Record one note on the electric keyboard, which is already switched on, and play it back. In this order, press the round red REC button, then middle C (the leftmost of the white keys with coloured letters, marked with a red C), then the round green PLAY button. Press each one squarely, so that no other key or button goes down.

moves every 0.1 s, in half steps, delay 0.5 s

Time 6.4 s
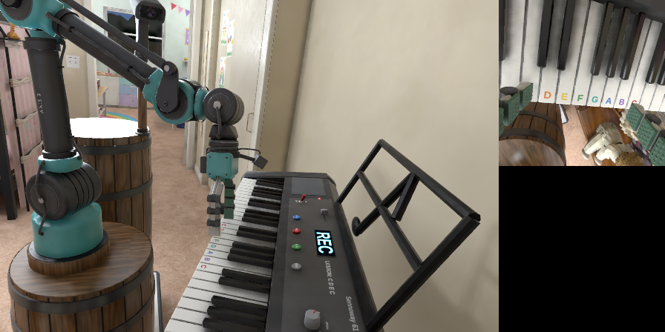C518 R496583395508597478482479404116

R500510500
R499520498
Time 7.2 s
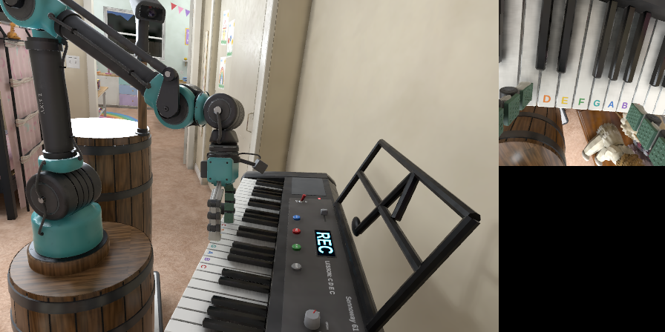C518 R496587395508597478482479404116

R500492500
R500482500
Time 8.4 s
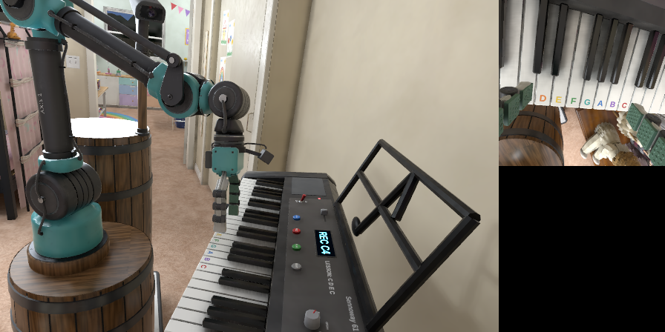C518 R503576389508597478482480404116

R568502446
R557510456
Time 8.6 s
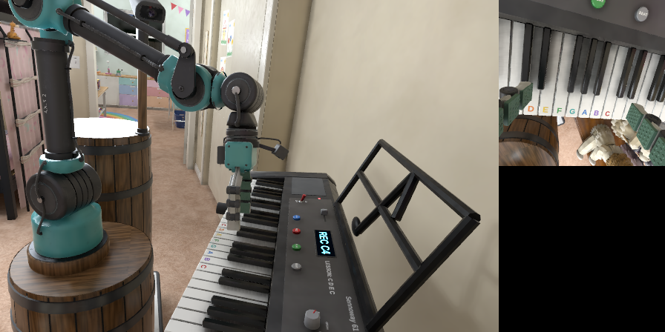C518 R511573383508597478482480404116

R541518467
R525522480
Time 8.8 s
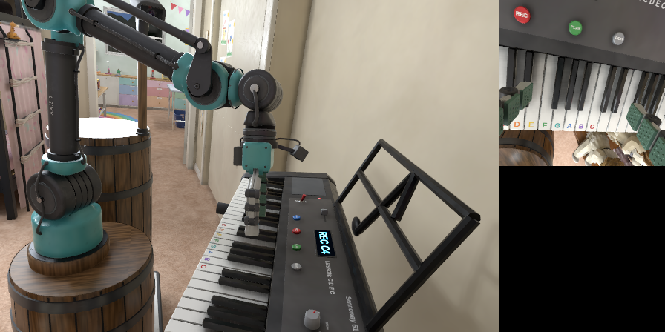C518 R518572378508597478482480404116

R512522492
R504522499
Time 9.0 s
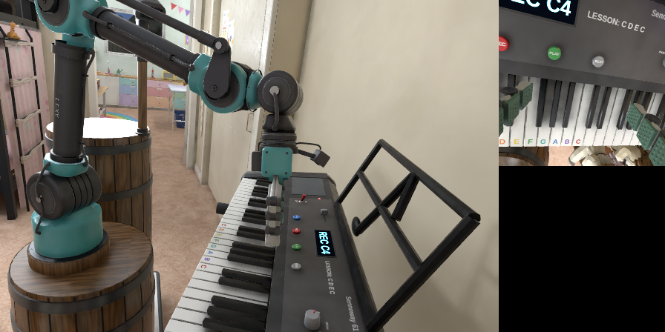C518 R527573370508597478482480404116

R501520502
R498514501
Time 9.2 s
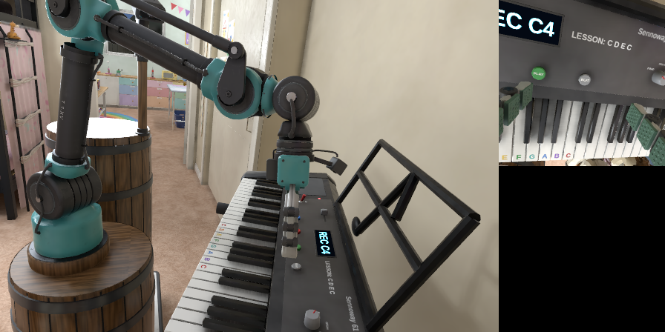C518 R530575367508597478482480404116

R498506501
hold
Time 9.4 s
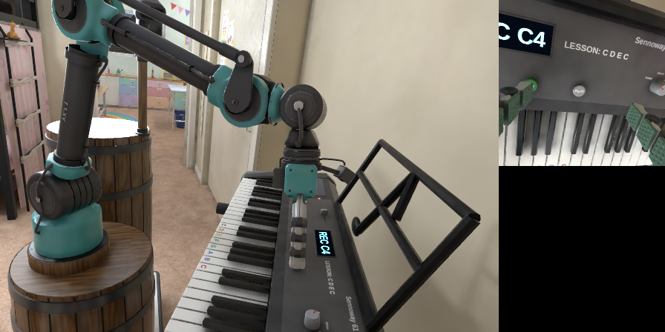C518 R532578366508597478482479404116

hold
R494484499
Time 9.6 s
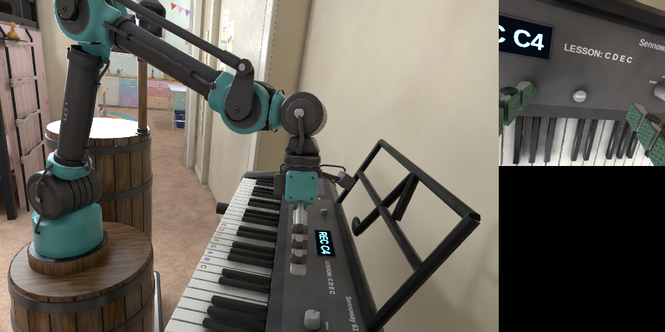C518 R533580366508597478482479404116

R490464500
R484442501
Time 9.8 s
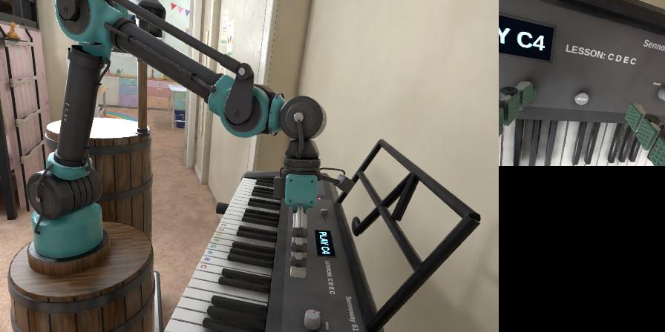C518 R533580366508597479482480404116

R478426503
R472424505
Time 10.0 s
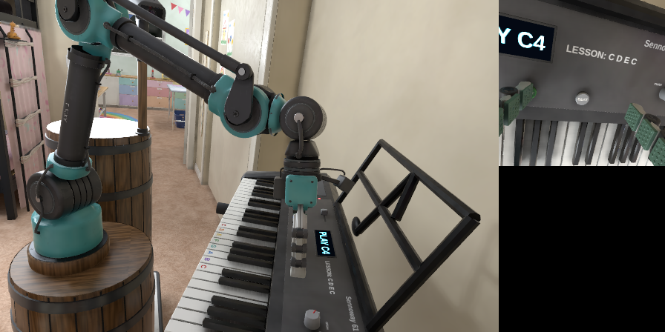C518 R533581366509597479482480404116

R469428504
R471440503
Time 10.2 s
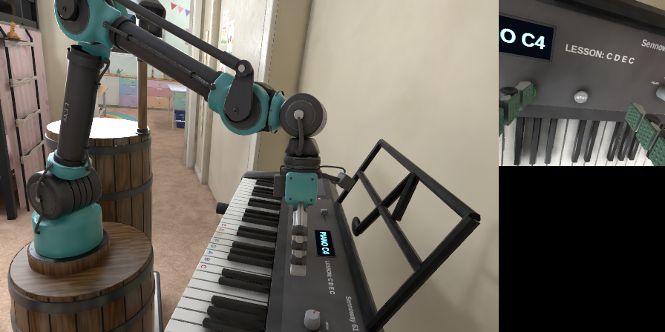C518 R532576366508597478482480404116

R476456504
R485476503
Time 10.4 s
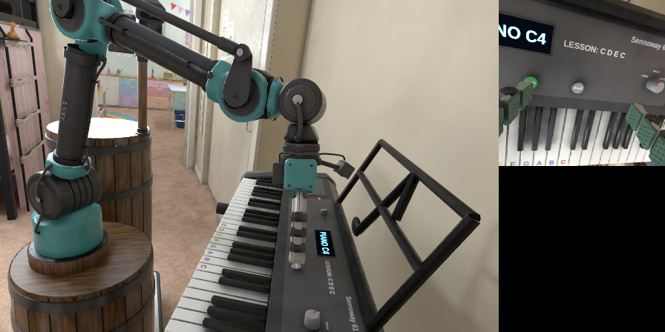C518 R530569367508597478482480404116

hold
hold
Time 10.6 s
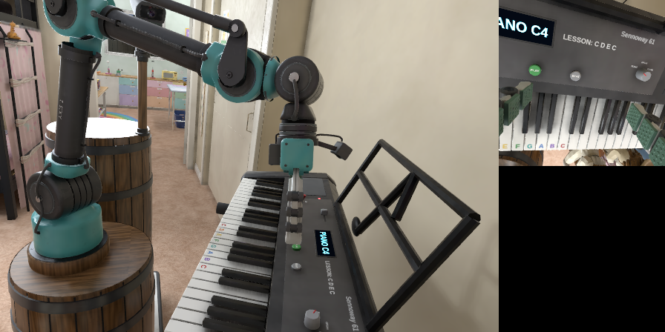C518 R527562367508597478482479404116

hold
R498496501
